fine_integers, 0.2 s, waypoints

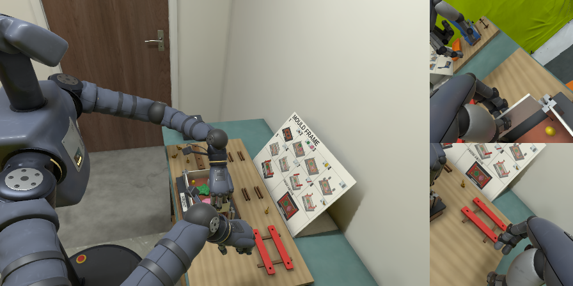R 517 -305 184, 1 0 -100, 98 19 1, 33, tips 15 23 125, 24 71 126, 6 71 126, -10 41 66, -22 39 59. L 517 -113 125, -1 -9 -100, 10 99 -9, 0, tips 15 -40 124, 23 -53 125, 6 -52 125, -10 -43 56, -19 -36 58. Base. Camera 328 -667 847, 23 75 -62, 97 -24 7
51657,-30533,18439,19974,24226,103,3323,1469,2269,12453,2367,7064,12553,605,7121,12553,-991,4074,6568,-2159,3944,5920,51702,-11327,12497,-1579,-31336,1467,0,1511,-4026,12369,2265,-5339,12475,569,-5213,12479,-1002,-4317,5613,-1914,-3645,5831,0,0,0

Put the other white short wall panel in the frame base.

51696,-30582,18438,19973,24226,103,3345,1481,2255,12454,2294,7150,12552,602,7126,12549,-993,4082,6525,-2139,3944,5921,51702,-11327,12297,-1559,-31335,1456,24,1984,-7674,10311,1932,-3518,11532,459,-3268,11281,-1037,-4245,5612,-1845,-3692,5821,-1,1,-1
